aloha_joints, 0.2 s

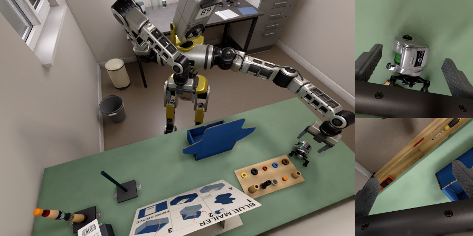R joints 154 1 -123 115 -28 54 -109, 279 17 204, 0 0 -100, 0 100 0, 110. L joints 63 78 -58 46 83 -90 -73, 351 688 66, 0 0 -100, 63 77 0, 92. Torso joints 411. Base. Camera 839 124 828, -57 -14 -81, -19 98 -3
[1.096, 1.365, -1.021, 0.796, 1.446, -1.566, -1.280, 0.83, 2.687, 0.016, -2.149, 2.010, -0.483, 0.941, -1.902, 1.00, 0.411, 0.000, 0.000, 0.000]

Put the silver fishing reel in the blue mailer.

[1.051, 1.356, -1.025, 0.838, 1.469, -1.528, -1.178, 0.83, 2.687, 0.016, -2.148, 2.009, -0.483, 0.942, -1.902, 1.00, 0.411, 0.000, 0.000, 0.000]
